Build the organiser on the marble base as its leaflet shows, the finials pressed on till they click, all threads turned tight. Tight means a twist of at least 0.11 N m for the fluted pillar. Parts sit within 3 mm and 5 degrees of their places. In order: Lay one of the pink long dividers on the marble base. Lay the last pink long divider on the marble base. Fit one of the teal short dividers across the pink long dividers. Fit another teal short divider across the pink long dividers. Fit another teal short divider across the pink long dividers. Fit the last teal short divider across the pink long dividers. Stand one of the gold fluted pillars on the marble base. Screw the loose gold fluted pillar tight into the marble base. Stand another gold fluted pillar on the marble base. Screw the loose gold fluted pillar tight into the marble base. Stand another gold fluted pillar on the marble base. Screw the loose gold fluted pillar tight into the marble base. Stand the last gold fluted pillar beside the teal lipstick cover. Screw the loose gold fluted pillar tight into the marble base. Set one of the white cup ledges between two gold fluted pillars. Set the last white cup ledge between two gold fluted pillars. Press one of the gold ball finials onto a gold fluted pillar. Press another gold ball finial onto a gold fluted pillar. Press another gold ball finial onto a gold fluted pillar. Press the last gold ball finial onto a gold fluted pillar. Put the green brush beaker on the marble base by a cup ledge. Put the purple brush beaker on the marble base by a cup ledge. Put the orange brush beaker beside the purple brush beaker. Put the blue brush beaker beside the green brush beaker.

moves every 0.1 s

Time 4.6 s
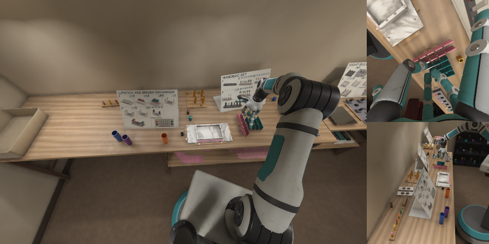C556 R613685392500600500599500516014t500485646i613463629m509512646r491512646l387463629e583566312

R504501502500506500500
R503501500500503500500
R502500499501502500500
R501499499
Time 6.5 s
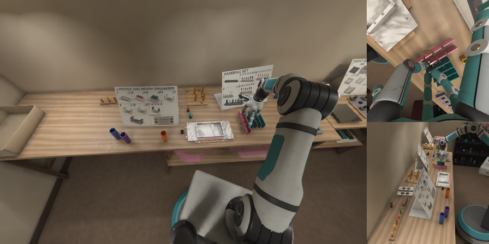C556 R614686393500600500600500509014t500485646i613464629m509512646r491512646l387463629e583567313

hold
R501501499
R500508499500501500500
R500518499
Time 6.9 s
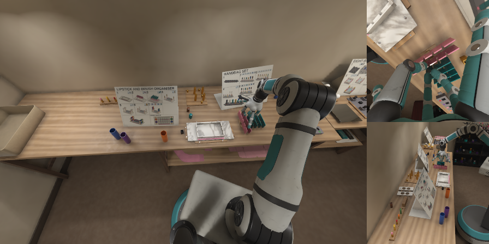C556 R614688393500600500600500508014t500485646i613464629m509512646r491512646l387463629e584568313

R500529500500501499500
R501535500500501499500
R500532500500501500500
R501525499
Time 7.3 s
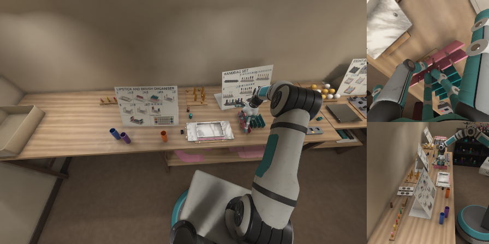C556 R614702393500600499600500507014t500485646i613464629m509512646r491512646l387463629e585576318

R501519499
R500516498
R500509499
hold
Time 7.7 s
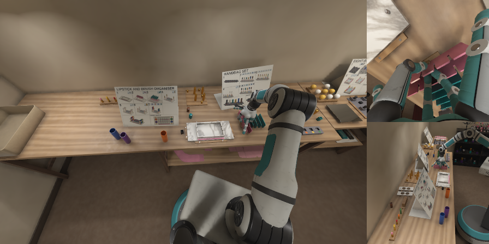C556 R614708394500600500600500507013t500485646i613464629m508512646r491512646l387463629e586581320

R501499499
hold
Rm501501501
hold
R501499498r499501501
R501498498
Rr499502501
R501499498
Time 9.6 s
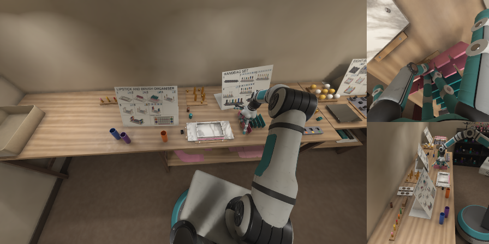C556 R615708393500600500600500507003t500490647i613463629m506507651r494507651l387463629e586580320

Rt500510494i494502505m493493491r506493491l506502505
Rt500509495i494502505r506494493l506502505
R500493499t500507496i494502505m494492494r506493494l506502505
R500482499i494502505l506502505
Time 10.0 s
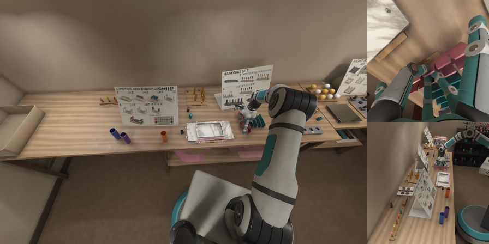C556 R614707393500600500600500507002t500492645i606466635m506508648r494508647l394466635e586580319

R500472499i494502504l506502504
R500466499500498500500i494502504l506502504
R496462498500492500500i494502504l506502504
R486460496500482500500i493502504l507502504
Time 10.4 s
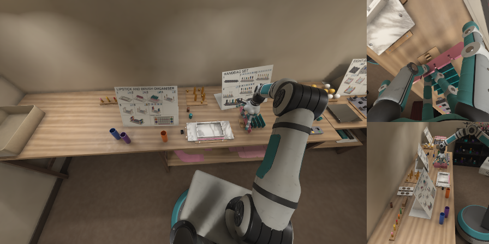C556 R614694393500600500599500512002t500492645i599468640m506508648r494508647l401468640e584571315

R473463494500474500500i493502504l507502504
R458470491499469500500
R446480489499466500500i496501502l504502502
R437491487499463501500
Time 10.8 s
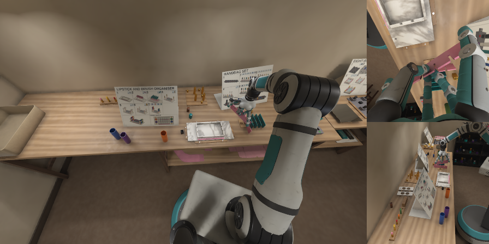C556 R597681390501600500584499554002t500492645i592470644m506508648r494508647l408470644e574559309

R433498486500461501500
R432499486500461501500i498501501r506493495l502500501
R435502486500462500500
R441509487499464500500
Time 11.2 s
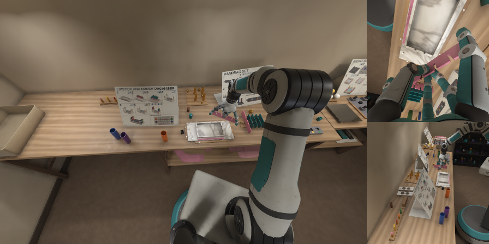C556 R568681384501600500541499591002t500492645i590471645m506508648r494508647l411471645e561553306

R450518489499467501500
R464527493500471501500
R479530494500478501500
R491526496500487501500
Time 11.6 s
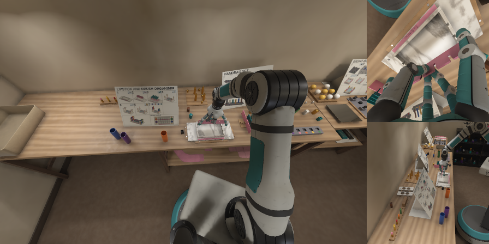C556 R551692381501600500499500600002t500492645i589471645m506508648r494508647l411471645e554557309

R498516498500494501500
R501506499
Rm493493494
hold
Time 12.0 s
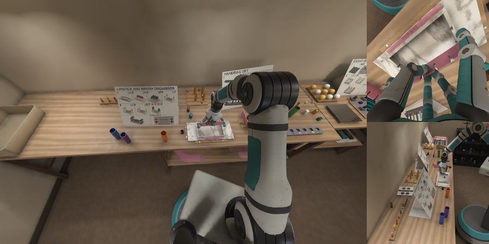C556 R551697381500600499493501600002t500492645i589471645m506508648r494508647l411471645e554559311

hold
hold
hold
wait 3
R500503499501500498500
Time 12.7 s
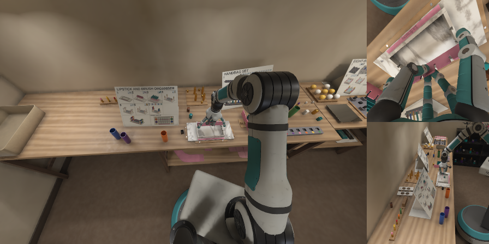C556 R551696381500600499493501600002t500492645i589471645m506508647r494508647l411471645e554559311

R500508498502500496500
R500511498502500497500
R500510499
R498506499
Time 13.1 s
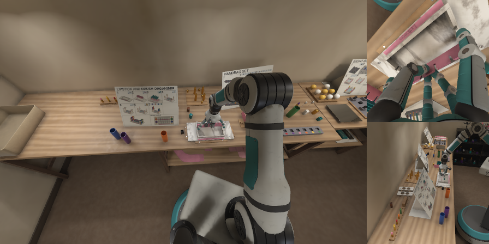C556 R551701381504600501493499600002t500492645i589471645m506508647r494508647l411471645e553561313

R497502499
R499501499500500502500
R501503499500500504500
R502506499
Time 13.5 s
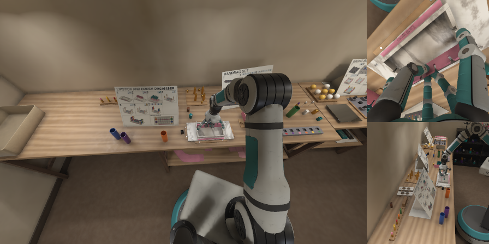C556 R550703381501600501493499600002t500493645i589471645m506508647r493508647l411471645e553562314

R502508498500500502500
R501508498
R500508499
hold
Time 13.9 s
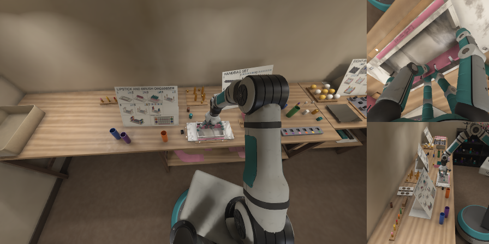C556 R550706381500600501493499600002t500493645i589471645m506508647r494508647l411471645e554564315

hold
R501500498
hold
Rt500505497m495494496r505495496
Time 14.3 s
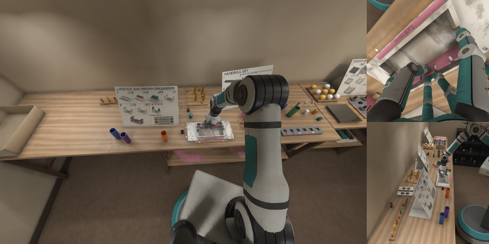C556 R550706381500600501493499600002t500493645i589471645m506508647r494508647l411471645e554564316

R500499499t500502499m498498499r502498499
Rt500499500m500501500r499500500
R500499499
Rt500499500m500501500r500501500
Rm501501499r500501499
Rt500497499m502502499r499502499
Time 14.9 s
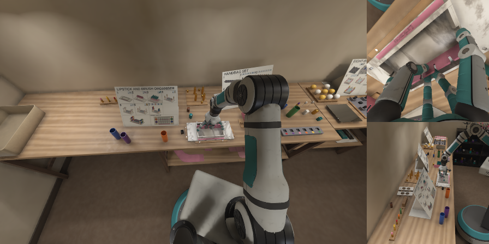C556 R550706381500600501493499600006t500491646i589471645m507510648r492510648l411471645e554564316

Rt500495500m502503500r498503500
R501497499t500496500i502500499m502503500r498503500l498500499
R501489499t500498501i512496493l488496493
R501481499t500499501i516495490r500501500l484495490
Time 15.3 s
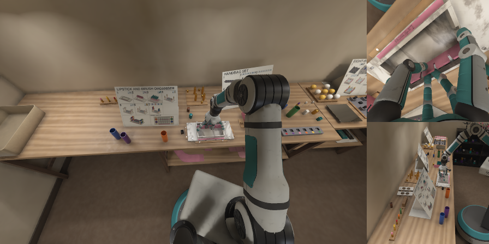C556 R550705381500600501493499600014t500486646i593470644m509512647r490512647l408470644e554563315

R500479499t500499501i515495490l485495490
R500482498i512496491l488496491
R500488499i508497493l492497493
Ri506498495m499499499l494498495
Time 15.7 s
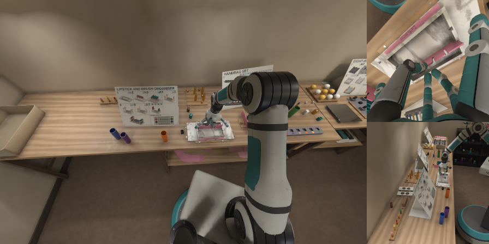C556 R550698381500600501493498600015t500485646i609465632m510513647r491513647l391464632e554559311

hold
hold
R503491499500505500500
R508482500500511500500
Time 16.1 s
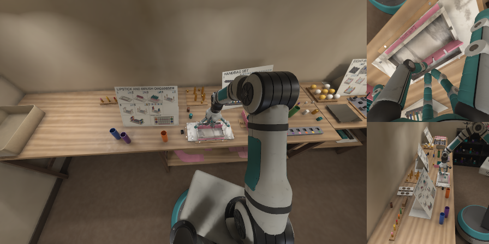C556 R551696381500600501496499600014t500485647i613463629m509512646r491513647l388463629e554558311

R519476502500518500500
R532475504500523500500
R546482507500528500500
R556490509500533500500
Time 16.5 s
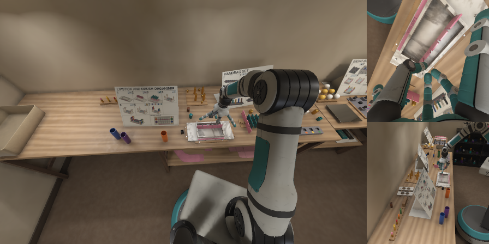C556 R564687383500600501529499596014t500485646i613463629m509512646r491513647l388463629e560555308

R562495510500535500500
R564496511500536500500
R564497510499537500500
R564497510500537500500
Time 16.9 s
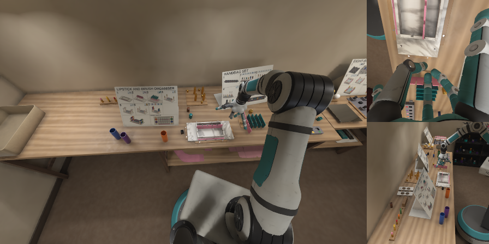C556 R590686388500600500575500567014t500485646i613463629m509512646r491513647l388463629e572560310

R564498510500536499500
R562501510500534499500
R551507508500530500500
R538513505500524500500
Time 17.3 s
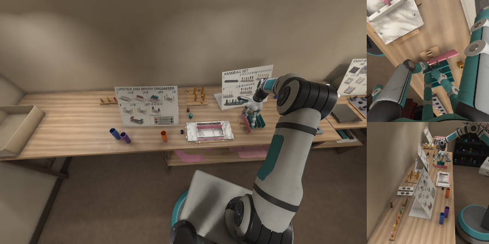C556 R616687393500600500598501522014t500485646i613463629m509512646r491513647l388463629e584569313

R521515503501515499500
R509514501501507499500
R502508499
R500503498500501500500
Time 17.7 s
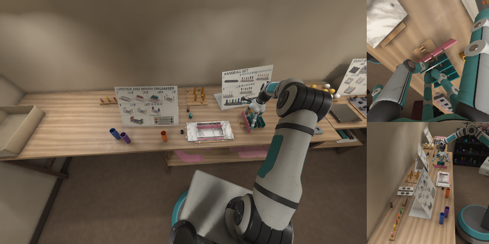C556 R622693394500600500600500507014t500485647i613463629m509512646r491513647l388463629e588574315

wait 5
R500499499
hold
hold
R499510499
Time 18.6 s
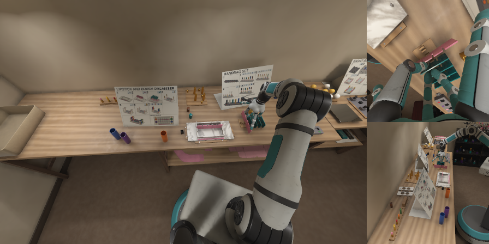C556 R621693394500600500600500507014t500485647i613463629m509512646r491513647l388463629e587574315

R499521499
R500526500
R500524500501499500500
R500521499
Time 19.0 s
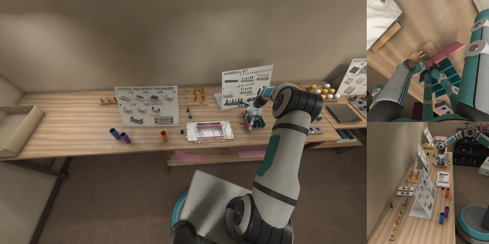C556 R621702394500600500600500507014t500485647i613463629m509512646r491513647l388463629e589580318

R500517498
R500509499
hold
hold
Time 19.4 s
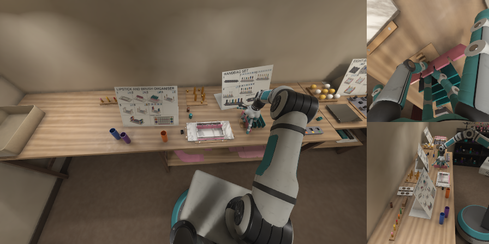C556 R621708394500600500600500507014t500485646i613463629m509512646r491513647l388463629e589583319

hold
Rt500502500m499499500r502498499
Rt500505500m497497500r504495499
Rm498497500r503495500
Rt500505500m497496500r503496500
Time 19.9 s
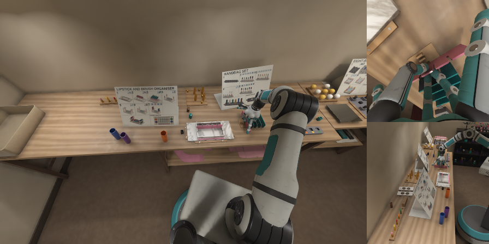C556 R621708394500600500600500507006t500490647i613463629m507510647r493509647l388463629e589583319

Rt500505500m497496500r504495500
Rt500502500m496496500r502497500
Rt500502499m498498499r502497498
Rt500505496i499500501m497496496r504495495l502501502
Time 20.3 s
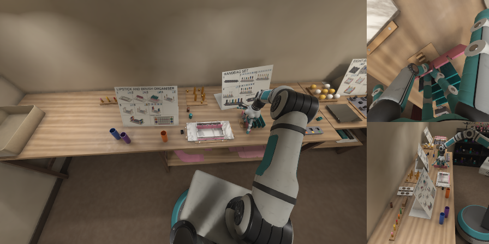C556 R621708394500600500600500507004t500491648i613463629m507508648r493508648l388463629e589583319

Rt500509494i496501504m495494494r506493494l506502505
Rt500510494i493502506m494493495l506502505
R501497498i493502506r506493495l506502505
R501488498i494502505m495494496l506502505
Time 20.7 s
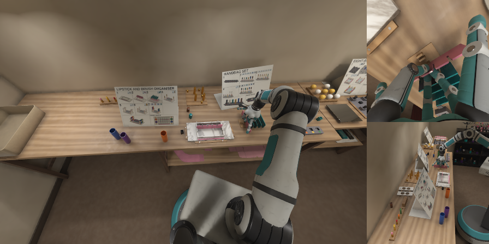C556 R621707394500600500600500507002t500492646i606465635m507508647r494507647l394466635e589583319

R500477499i494502505l506502505
R500469499i494502505l506502504
R499465499500497500500l506502504
R492462496500489500500l506502504
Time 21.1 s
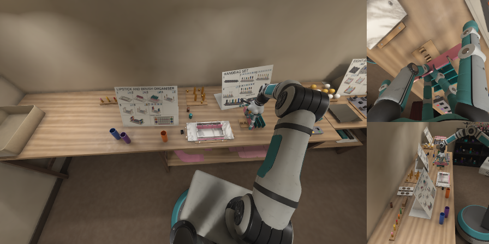C556 R621694394500600501599500511002t500492646i600467640m507508647r494507647l402468641e588576316

R483462493500481500500t500508495l506502504
R469466489499476500500
R457474486499472500500
R446485483500469500500
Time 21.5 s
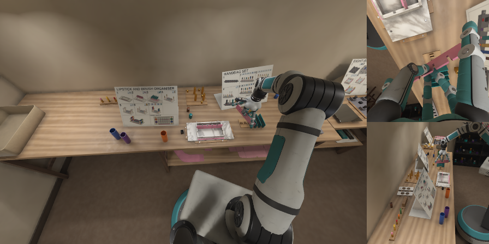C556 R606682389500600501588499548002t500492646i600467640m507508647r494507647l407470644e580562310

R440494480500468500500
R437498479499467500500
R437499480499466500500
R437499480500466501500
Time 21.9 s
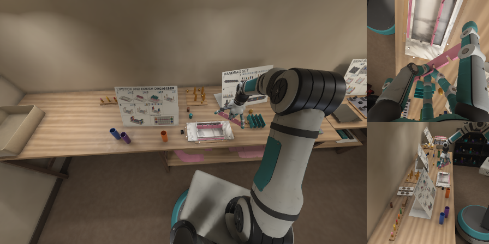C556 R578681381501600500554499584002t500492646i600467640m507508647r494507647l407470644e567553304

R439500479500467501500
R444506480500469501500
R450515483499471501500
R463525488499475500500
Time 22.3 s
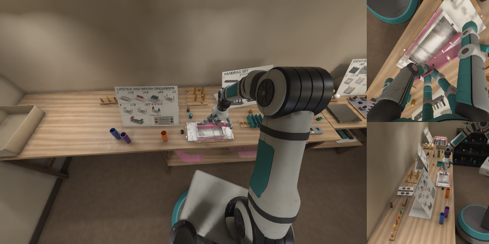C556 R555686374501600500511500599002t500492646i600467640m507508647r494507647l407470644e557549302

R476531491500479500500
R489527495500486501500m494494495r507494495l499500499
R497519498500493501500
R501509499
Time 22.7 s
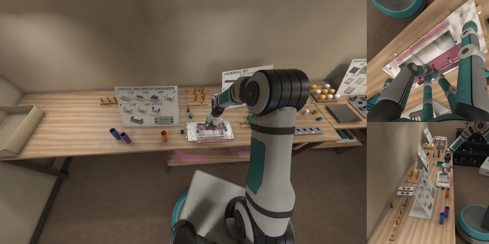C556 R550696372500600500493500600002t500492646i600467640m507508647r494508647l407470644e554554307

Rt500508496l502501501
hold
hold
R500499499
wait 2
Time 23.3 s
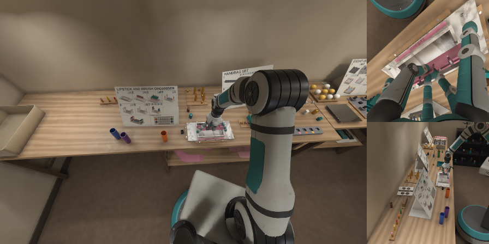C556 R550697372500600500493500600002t500492646i600467640m507508647r494508647l408471644e554555307

hold
hold
R501501499500500502500
R501504499499500504500
R501508499499500504500
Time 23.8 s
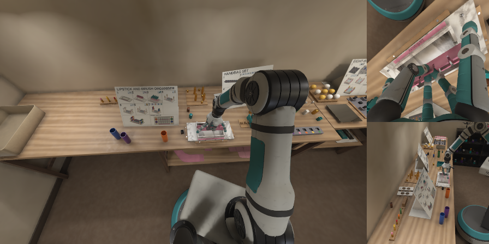C556 R550698372497600499493501600002t500492646i600467640m507508647r494508647l408471644e555556308

R501510499
R502507498
R504502498
R502501499501500498500
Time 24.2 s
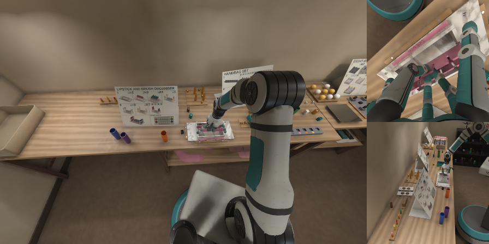C556 R551701372496600499493501600002t500492646i600467640m507508647r494508647l408471644e555557310

R500503499501500496500
R499506499500500496500
R499508498
R499508498
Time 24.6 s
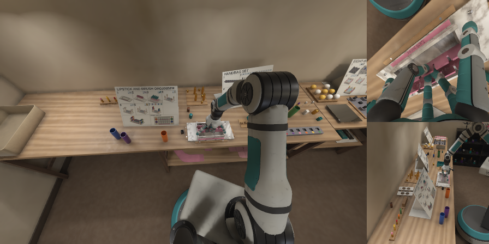C556 R551704372500600499493501600002t500492646i600467640m507508647r494508647l408471644e554559311

R500507499
R500504499
hold
hold
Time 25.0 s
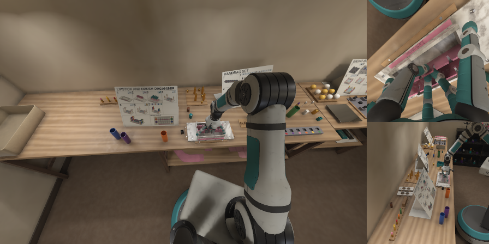C556 R550706372500600499493501600002t500492646i600468640m507508647r494508647l408471644e553560313

hold
R501499499t500504498m497496498r504497498l501500500
Rt500499500m500499500r500499500l500499500
Rm500501500r500501500l499500500
Rr500501500l499500500
Rt500500499m500501499r499501499
